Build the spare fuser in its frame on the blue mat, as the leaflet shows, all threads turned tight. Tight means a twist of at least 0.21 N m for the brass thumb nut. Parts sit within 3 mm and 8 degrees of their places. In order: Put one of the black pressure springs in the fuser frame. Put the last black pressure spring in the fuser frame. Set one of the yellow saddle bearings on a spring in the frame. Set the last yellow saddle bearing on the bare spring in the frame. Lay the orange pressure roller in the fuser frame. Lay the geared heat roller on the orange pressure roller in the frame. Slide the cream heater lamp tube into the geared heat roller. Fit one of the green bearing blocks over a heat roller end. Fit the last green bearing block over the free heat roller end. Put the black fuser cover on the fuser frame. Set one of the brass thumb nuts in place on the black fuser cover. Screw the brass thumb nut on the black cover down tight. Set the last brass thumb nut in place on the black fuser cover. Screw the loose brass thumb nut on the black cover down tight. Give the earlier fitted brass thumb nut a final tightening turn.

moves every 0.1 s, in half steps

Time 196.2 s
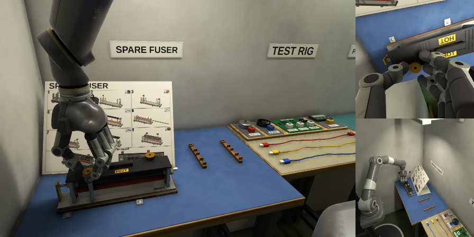C524 R449582357500600500600500505030t500475676i530518677m500528678r470519677e511460300

R500494498500386500500m500501500r500508501
R502498500500388500500i500506501m500498500r500506501
R502500500500388500500i500503500
R500500500500386502500i500502500r500502500
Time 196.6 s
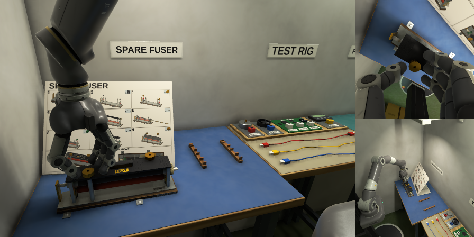C524 R449581356501600500560499580034t500471676i530526678m500528678r470526678e516458307

R500500498500386502500
R502500499500388500500
R502498500500390500500
R502498500500392500500
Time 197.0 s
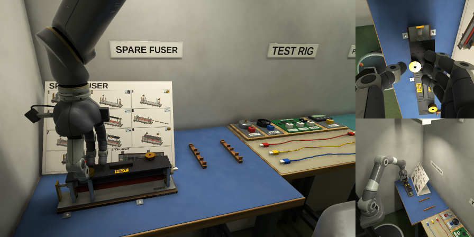C524 R449581356500600500477500597034t500470676i530527678m500528678r470527678e520456315

R502500500500392500500
R500500500500394500500
R502500500500394500500
R502500500500392500500
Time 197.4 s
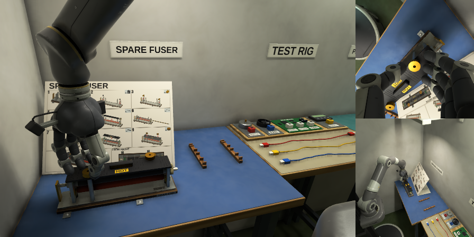C524 R449581356500600500413500548034t500470676i530527678m500528678r470527678e524456322

R501500502500392498500
R500500502500394498500
R500500500498394500500
R500500500500392500500
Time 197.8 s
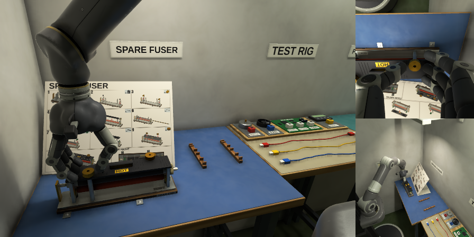C524 R449581356500600500405500468034t500470676i530527678m500528678r470527678e528458328

R500500502500394500500
R500500500500396500500
R500500500500396500500
R500502500500398500500
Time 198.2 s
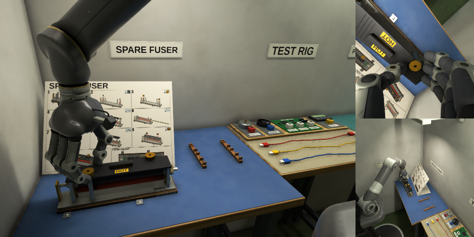C524 R449581357500600500459500409034t500470676i530527678m500528678r470527678e531460334

R500506500500398500500t500503500i500497500m500496500r500497500
R500508500500398500500t500510500i500490500m500494500r500490500
R500508500500400500500i500495500r500494500
R498504500500430500500t500505500i500495500m500499500r500495500
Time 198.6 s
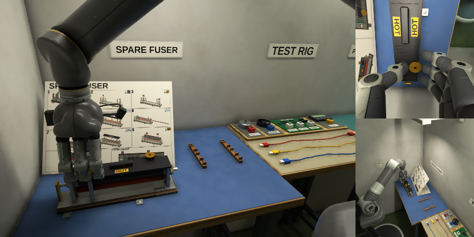C524 R449582357500600500535500406025t500476676i530521678m500525679r470521678e533463339

R500502500500470500500t500500499i500500499m500497499r500501500
Rt500502498i500498499m500495498r500499499
R500500500t500505498i500498499m500493498r500498499
R500500500500504500500t500507498i500497499r500497499
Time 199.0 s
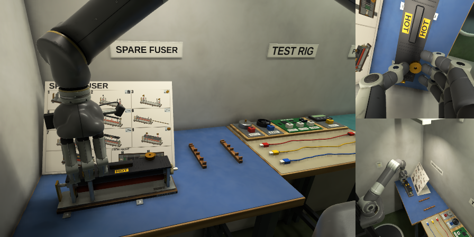C524 R449583357500600500547500412024t500477675i530519677m500524678r470520677e533464340

R500500500500532500500t500506498
R500498500500574500500
R502498500500598500500i500499500m500493498
R502500500500602500500
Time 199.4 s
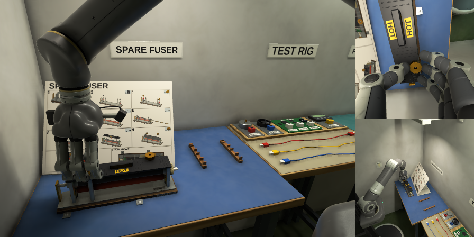C524 R449583357500600500501500400023t500478675i530517676m500524679r470518677e532463337

R500500500500602500500
R500498498500604500500
R500498498500604500500
R500500498500606500500
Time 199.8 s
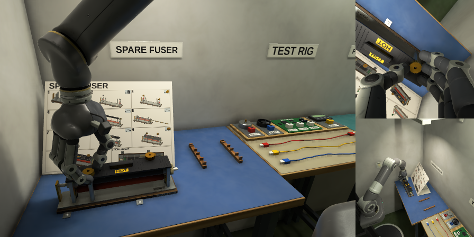C524 R449583357500600500429500429023t500478675i530517677m500524678r470518677e529460332

R500500500500606500500
R498500500500608500500
R498500500500608500500
R498498500500606500500
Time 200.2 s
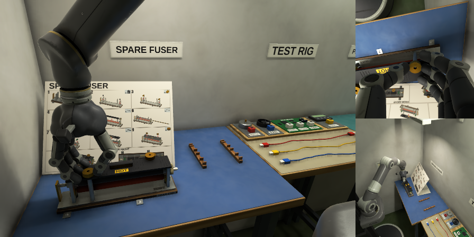C524 R450583356500600500400500504023t500477675i530517677m500523678r470518677e525458326

R498498500500606500500
R498500500500608500500
R498500500500608500500t500507498
R498500500502608500500
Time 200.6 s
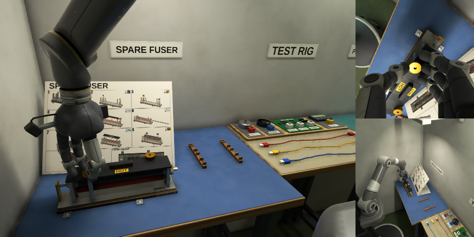C524 R449583356500600499436501576023t500477675i530517677m500523678r470518677e522457319

R498500500502612500500
R498500501500614500500
R498500501500614500500
R500500502500612500500
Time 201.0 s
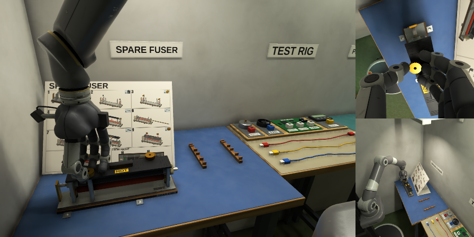C524 R449583356500600500517500598023t500477675i530517677m500523678r470518677e518458312

R500500502500612500500
R500500502500612500500
R500500502500614500500
R500500502500614500500
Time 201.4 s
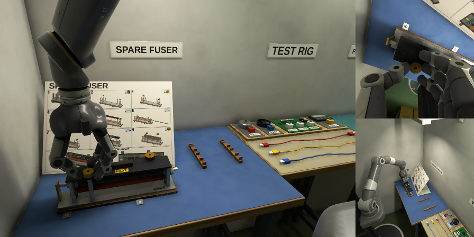C524 R449583356500600500586500550023t500478675i530517677m500524678r470518677e513459304

R500500502500612500500
R501500502500612498500
R501500502500612498500t500505499r500499500
R501498502500578500500t500502499m500497499
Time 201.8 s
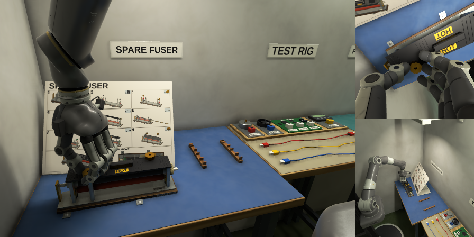C524 R449583357500600500594500466023t500478675i530517677m500524678r470518677e508463296

R502496500500530500500t500499500m500501500r500501500
R502496500500472500500t500498500i500502500m500502500r500503500
R500494500500418500500t500497500i500504500m500503500r500504500
R500492500500392500500t500496500i500505500m500504500r500505500
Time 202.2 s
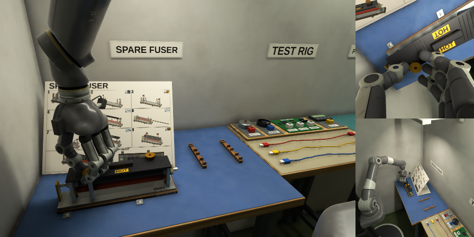C524 R449582357500600500598500482027t500476675i530519677m500526679r470520677e509461298

R500494498500386500500t500496500i500506501m500502500r500506501
R500496498500386500500t500496500i500506501r500505501
R500498500500388500500i500505501m500499500r500504501
R502498500500388500500
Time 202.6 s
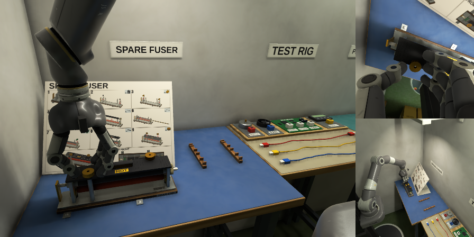C524 R449581356501600500577499564034t500472675i530525677m500529679r470525678e514458305

R502498499500388502500r500502500
R502500499500388500500i500501500
R502500500500388500500r500501500
R500500500498388500500
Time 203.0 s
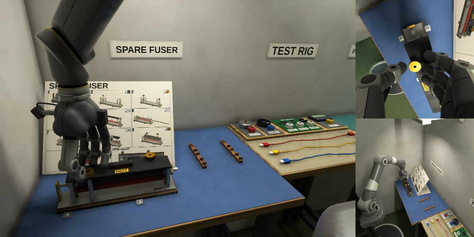C524 R449581356500600501511499599034t500471675i530527678m500528679r470527678e519457313

R502500500498392500500
R502500500500392500500
R502500500500392500500
R502498500500394500500
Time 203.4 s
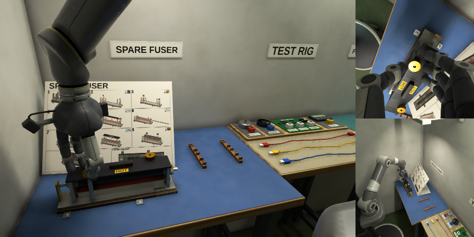C524 R449581356500600500425500567034t500471675i530527678m500528679r470527678e523457320

R502500500500394500500
R500500500500394500500
R500500500500392500500
R500500500500392500500
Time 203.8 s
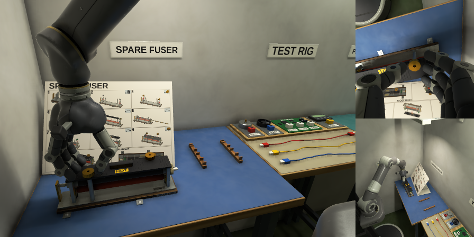C524 R449581356500600500401500490034t500471675i530527678m500528679r470527678e527458326

R501500502500394500500
R500500502500394500500
R500500500500396500500
R500500500500396500500
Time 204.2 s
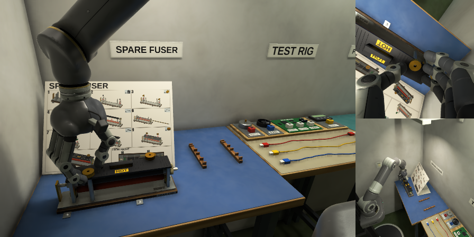C524 R449581357500600500439500420034t500471675i530527678m500528679r470527678e530460333

R500502500500398500500
R500506502500398500500t500501500i500498500m500496499r500498500
R498508500500398500500t500509500i500491500m500494499r500490500
R498508500500398500500
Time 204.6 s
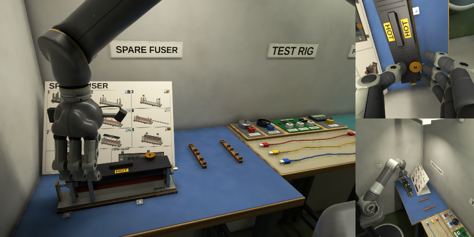C524 R449582357500600500514500401029t500473675i530524678m500525678r470525678e532463338

R500504500502424500500t500504500i500496500m500495500r500495500
R502502500500468500500t500499500i500501500m500499500r500501500
R502500500500494500500t500502499i500501500m500497499r500500499
Rt500505498i500498499m500496498r500498499
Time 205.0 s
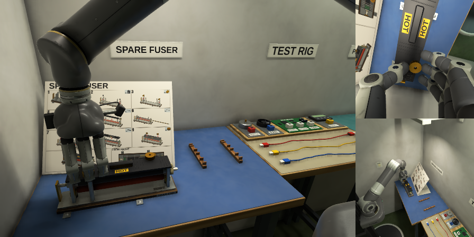C524 R449583357500600500547500412026t500476676i530521678m500525678r470520678e533464340

R500500500t500507498m500495498r500497499
R500500500500528500500t500503499i500499500m500497499r500499500
R500500500500570500500t500501499r500501500
R502500500500596500500
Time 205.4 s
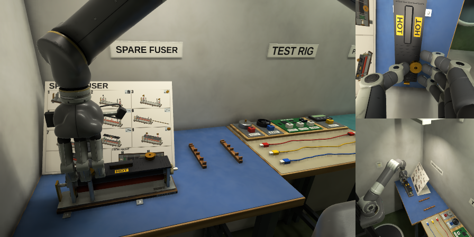C524 R449583357500600500523500403024t500477675i530519677m500525678r470518677e532463339

R500500498500602500500t500502500m500496499r500500501
R502500500500604500500t500504500i500499500r500499500
R502500500500604500500t500505499m500495499
R500500498500602500500t500505498i500498499r500498499
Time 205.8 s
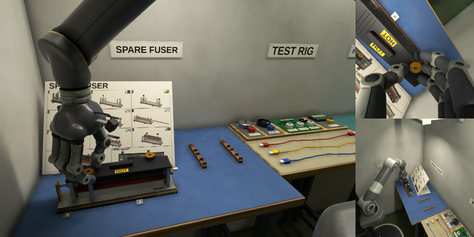C524 R449583357500600500446500416024t500477675i530519678m500525678r470518677e530461333

R500500498500604500500t500505498
R500500498500606500500t500506498i500498499m500494498
R499500498500606500500r500499500
R499500498500608500500i500499500r500499500
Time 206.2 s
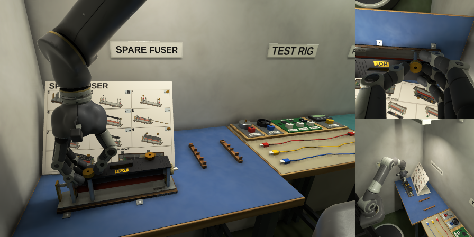C524 R450583357500600500402500481023t500478675i530517677m500524678r470517677e526459327

R499500498500608502500m500494499
R499500498500608502500
R498500500500608500500
R496500499500606500500
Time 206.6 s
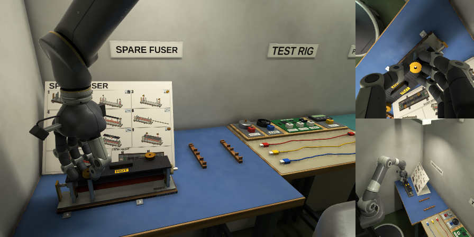C524 R450583356500600500420500560023t500478675i530517677m500524678r470516677e523457321

R496500499500608500500
R498500501500612500500
R498500501500612500500
R498500501500612500500
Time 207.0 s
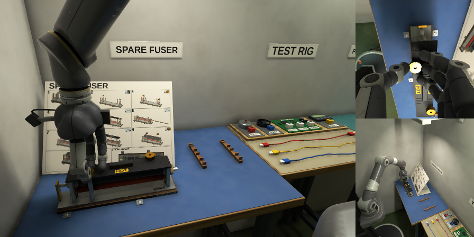C524 R449583356500600500493500600023t500477675i530517677m500524678r470516677e519457314

R498500501500614500500
R497500503502614500500
R497500503502612500500
R500500502500612500500
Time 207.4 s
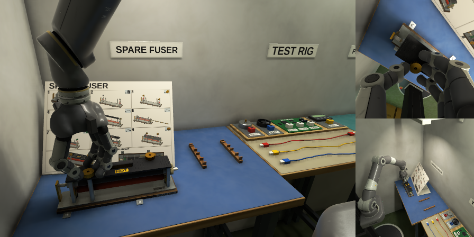C524 R449583356500600500572500570023t500478675i530517677m500524679r470516677e514458306

R502502500498614500500m500493498
R501502502500614500500
R501502502500612498500
R502500499500612498500t500505499
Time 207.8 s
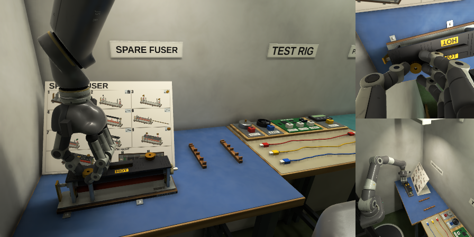C524 R449583356500600500599500489023t500478675i530517677m500524679r470516677e510461299

R502500500500582500500
R500500500500536500500
Rt500506498r500499500
Rt500505499
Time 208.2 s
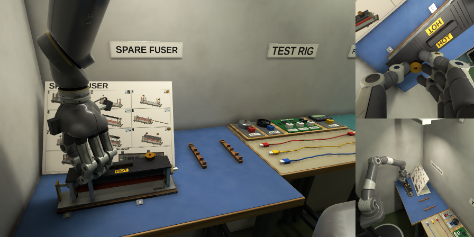C524 R449583357500600500589500453023t500478675i530517677m500524679r470516677e508463295

Rt500502500i500501501m500495499r500501501
Rt500501500m500497499r500501500
Rt500500499i500500499m500500499
R502498500t500499500i500501500m500502500r500502500
R502496500t500497500i500503500m500503500r500503500
R500490500t500496500i500505500m500504500r500504500
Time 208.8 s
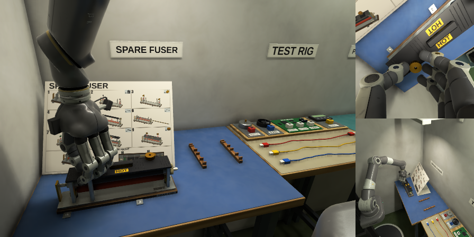C524 R449582357500600500589500454027t500476676i530518677m500526679r470518677e508463295

R500480498500496500500t500494500i500507500r500508500
R502478492500484500500i500507501m500501500r500508501
R506482485500470500500m500499500
R507490479500454500500i500503501
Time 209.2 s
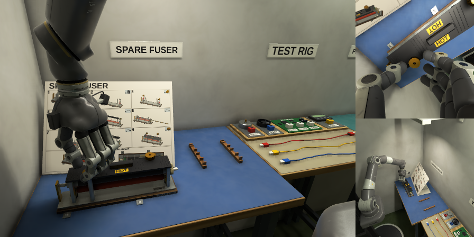C524 R449578355500600500594500465034t500471676i530526678m500529678r470526678e510460294

R509496473500440500500
R507498471500438500500i500501500r500501500
R509498473500442500500
R507500479500454500500i500501500
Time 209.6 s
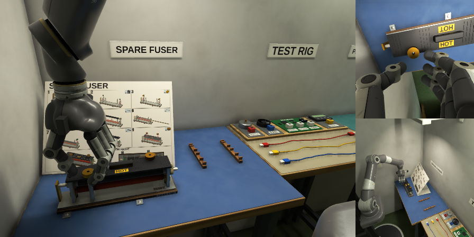C524 R451578349500600500599500510034t500470676i530527678m500528678r470527678e514455295

R503500486500470500500
R502500492498484500500
hold
R502500500500500500500
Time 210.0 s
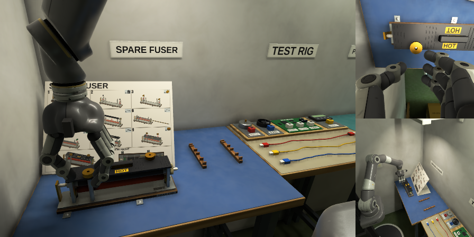C524 R452578347500600500597500525034t500470676i530527678m500528678r470527678e516453296

hold
hold
Rt500496502i500507502m500504501r500507502
Rt500480506i500527505m500520505r500526505
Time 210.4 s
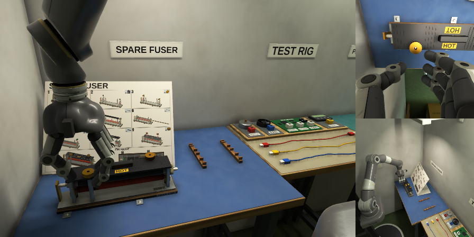C524 R452578347500600500597500525035t500470676i530529678m500529679r470528678e516453295

Rt500462506i500562499m500539504r500562499
Rt500448500i500575487m500553499r500575487
Rt500456496i500566476m500543495r500561480
Rr500532484
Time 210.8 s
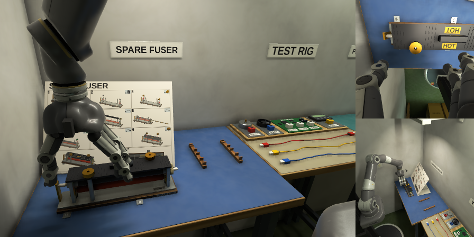C524 R452578347500600500597500525135t500423681i530607671m500581681r470604672e516453295

Rt500485495i500516487r500516489
Rt500491497i500507493r500512490
Rt500496498m500500499r500509493
R500500498500496500500t500507499m500492500
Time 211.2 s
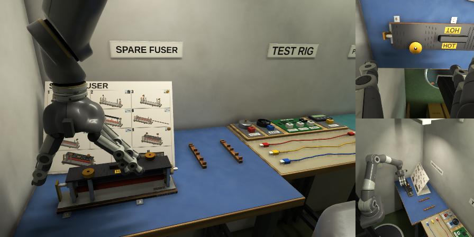C524 R452578347500600500597500525152t500407676i530619662m500590678r470623658e516453295

R501498496500490500500t500512500m500489500
R501498496500486500500t500510499m500489500
R503500495500486500500t500508499m500490499
R504500493500482500500t500507499m500490499
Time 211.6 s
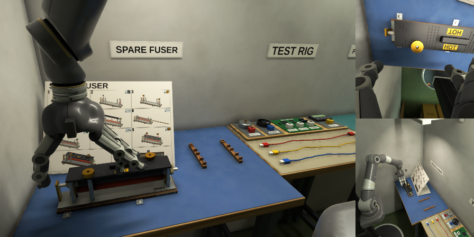C524 R452578346500600500594500534132t500420676i530619662m500575679r470625657e516453296

R502498490500472500500t500507499m500489499
R503500488500468500500t500507500m500488500
R505500487500468500500t500507500m500487500
R506498485500464500500t500508500m500487500
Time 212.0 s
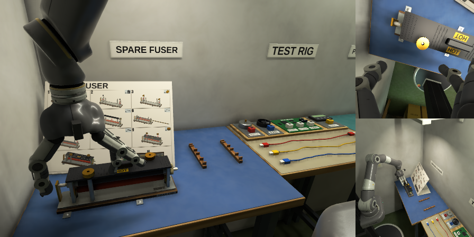C524 R453578344500600500584500555109t500428676i530619662m500561678r470625657e518451296

R504498484500460500500t500508500m500488500
R506500485500458500500t500509500m500488497
R506500483500458500500t500509500m500488492
R506498485500456500500t500510500m500487486
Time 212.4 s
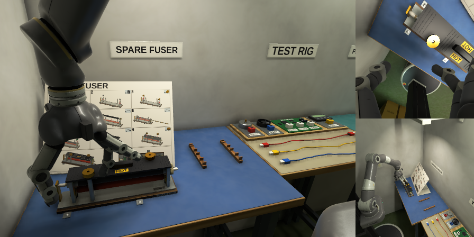C524 R454578340500600500562500579084t500437676i530619662m500545674r470625657e521449298

R503498488500456500500t500510500m500487486
R502500492500458500500t500510500m500489491
R504500493500458500500t500509498m500497496
R502500499500458500500t500511491m500498498
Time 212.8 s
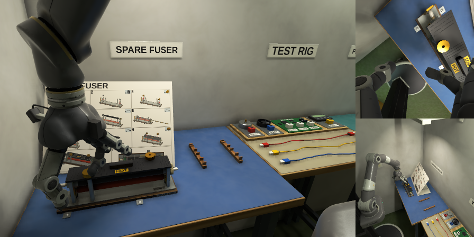C524 R455578338500600500532500595059t500448676i530619662m500531661r470625657e523447300

R499502506500458500500t500512487m500498499
R497504514500458500500t500512484
R495504513498456500500t500512489m500498500
R496504517500456500500t500507496
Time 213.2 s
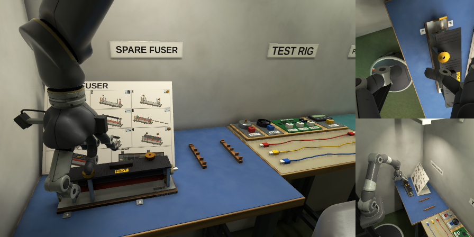C524 R454578340500600500499500600041t500465660i530619662m500529660r470625657e523448304

R494506525500458500500t500500504i500504497m500492497r500498502
R493506529500458500500t500494504i500506495m500499500r500499500
R492506531500458500500t500499499m500501501
R491506537500448500500t500502497r500501498
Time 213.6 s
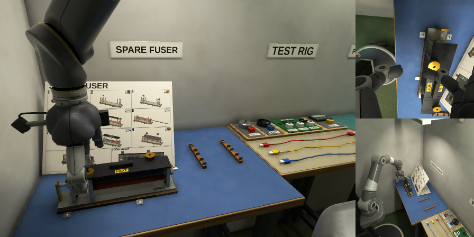C524 R452580346500600500466500594039t500464661i530624658m500527659r470621660e523451310

R487510544500432500500
R486514546500434500500t500502498
R491522537500448500500t500503499m500499500
R495528521500466500500t500507500m500495500
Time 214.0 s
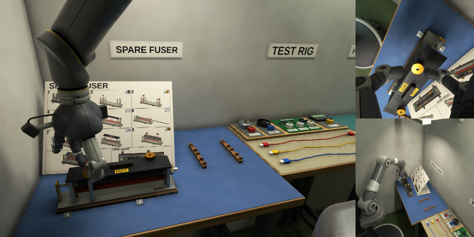C524 R450583355501600500427501568038t500467658i530625657m500528660r470619662e522457319

R498532510501484502500t500506500
R499524504t500505500m500495500
R500510500500500500500t500503500m500495500
Rt500503500m500495500
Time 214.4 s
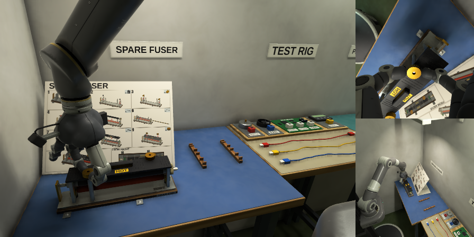C524 R449588357500600500422500562026t500473658i530625657m500522660r470619662e521460322

Rt500500499m500499500
Rt500504497i500498502m500491495r500504497
R500500500500502500500t500510494i500495505m500482490r500500499
R500500500500506500500t500514492i500491508m500476485r500496503
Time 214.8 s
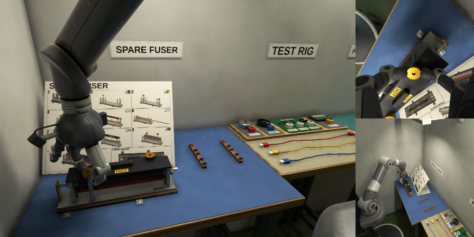C524 R449588357500600500422500563022t500474657i530623659m500520659r470620661e520460321

R502498499500522500500i500492507m500477487r500492506
R502498499500542500500t500515493i500492506m500476487r500492506
R502498500500554500500i500492506r500492505
R502496500500556500500r500492505
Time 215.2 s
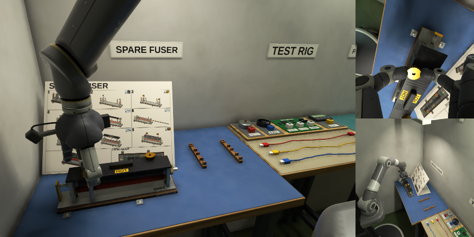C524 R449588357500600500447500585021t500475657i530609669m500519659r470610668e519460319

R502498500500556500500i500498501r500492505
R500498498500556500500r500492505
R500498498500556500500r500492505
R497498497500556500500i500497502r500493503
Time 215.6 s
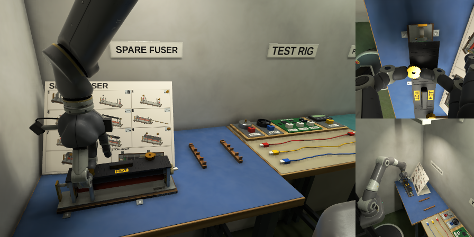C524 R450588357500600500487500599020t500475657i530608670m500519659r470600674e517460316

R496498499500556500500i500495503r500496502
R500498498500556500500
R502498499500542500500i500498501r500497501
R500500498500518500500i500498501
